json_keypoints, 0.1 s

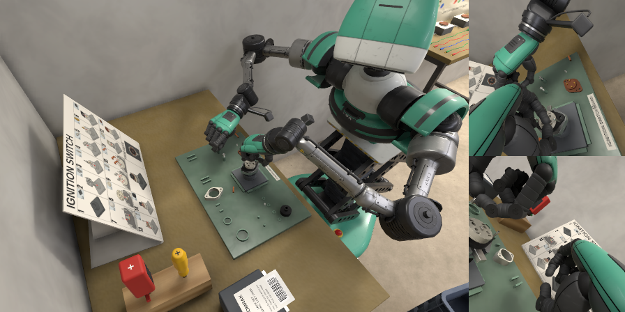R 598 -121 90, 59 14 -80, 65 51 57, 3, tips 18 34 106, 18 60 108, 6 43 74, -10 40 66, -21 39 60. L 512 -7 103, -1 1 -100, -25 97 1, 0, tips 18 -38 106, 19 -53 108, 7 -44 68, -10 -41 61, -21 -40 55. Base. Camera 851 440 745, -34 -58 -74, -87 50 0
{"right": {"points": [527.4, -137.2, 185.5, 591.0, -126.3, 83.7, 605.6, -114.8, 96.5], "thumb": [17.7, 34.0, 106.4], "index": [18.4, 59.9, 108.1], "middle": [6.0, 43.3, 74.1], "ring": [-9.8, 40.1, 66.2], "little": [-21.5, 39.3, 59.9]}, "left": {"points": [512.7, -7.5, 223.4, 509.3, 2.8, 103.4, 514.3, -16.5, 103.3], "thumb": [17.8, -38.3, 106.5], "index": [18.9, -52.8, 108.1], "middle": [6.8, -44.3, 67.9], "ring": [-9.6, -40.9, 60.6], "little": [-21.2, -40.1, 55.1]}, "base": [0.0, 0.0, 0.000]}

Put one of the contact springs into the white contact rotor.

{"right": {"points": [527.3, -137.0, 185.6, 591.1, -125.9, 84.0, 605.3, -114.7, 96.5], "index": [18.4, 59.2, 108.3], "middle": [5.7, 43.7, 74.0], "ring": [-9.9, 40.1, 66.3], "little": [-20.6, 38.7, 59.5]}, "left": {"points": [520.9, -20.1, 220.9, 517.7, -10.5, 100.9, 524.0, -29.6, 100.9], "thumb": [17.4, -41.0, 104.9], "index": [19.9, -49.8, 106.1], "middle": [6.7, -43.7, 68.2], "ring": [-9.8, -40.9, 61.0], "little": [-20.9, -40.2, 55.2]}}
